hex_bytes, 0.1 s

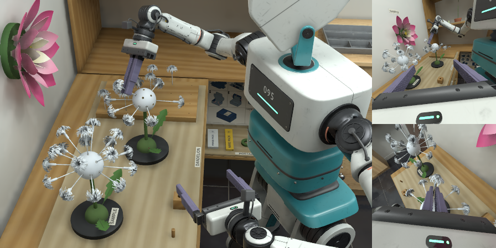R -184 877 1350, -28 77 -58, -66 28 70, 7. L 57 860 903, -39 17 90, 92 0 40, 128. Base. Camera 1924, 1 60 80, 100 -1 0

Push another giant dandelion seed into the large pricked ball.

800800800800800800E44800800800800800800000800800800
